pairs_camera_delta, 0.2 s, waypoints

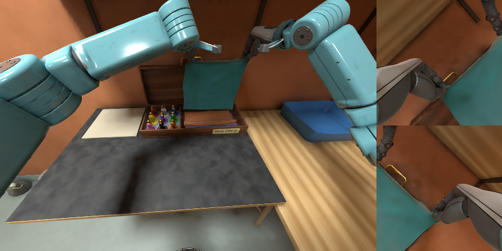R 217 -259 474, -11 25 96, -16 -96 23, 0, tips 15 42 124, 21 49 125, 4 50 125. L 11 -250 465, 4 24 97, -7 97 -24, 0, tips 15 -39 124, 20 -51 125, 5 -50 123. Base. Head -3 43. Camera 426, 0 -73 -68

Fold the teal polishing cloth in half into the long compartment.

R: position x=+0 y=+0 z=+1 thumb thumb_x=+2 thumb_y=+17 thumb_z=-7 index index_x=-2 index_y=-12 index_z=-5 middle middle_x=+0 middle_y=-5 middle_z=-3 | L: position x=+0 y=+1 z=+1 rotation rx=-0.3 ry=+0.0 rz=+0.0 thumb thumb_x=+2 thumb_y=-14 thumb_z=-5 index index_x=+0 index_y=+11 index_z=-5 middle middle_x=+0 middle_y=+1 middle_z=+0 | base forward=+0 left=+0 turn_left=+0.0 | head pan=+0.0 tilt=-0.1
